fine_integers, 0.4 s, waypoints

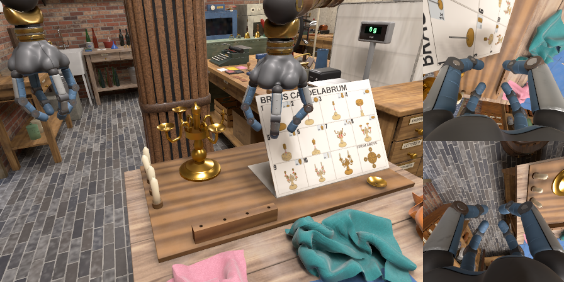R 487 -436 284, 0 0 -100, 81 58 0, 40, tips 0 -30 179, 30 0 179, 0 30 179, -30 0 179. L 713 104 236, -1 0 -100, 51 86 0, 64, tips 0 41 179, 42 0 179, 0 -42 179, -42 0 179. Base. Camera 1278 -249 515, -86 27 -44, 32 95 -4
48710,-43557,28415,-14324,-27938,1,4012,0,-2977,17884,3012,-6,17854,3,2995,17890,-2996,-32,17920,71307,10359,23562,-8317,-30237,2,6375,0,4150,17878,4196,-10,17882,-32,-4185,17862,-4218,4,17860,0,0,0

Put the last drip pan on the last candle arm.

48692,-43503,28450,-14322,-27941,4,4026,0,-2976,17889,3004,0,17858,3,2987,17894,-2985,-32,17923,75503,23748,17790,-9563,-29896,10,6379,0,4194,17905,4206,0,17876,-42,-4189,17856,-4287,39,17896,1,1,0
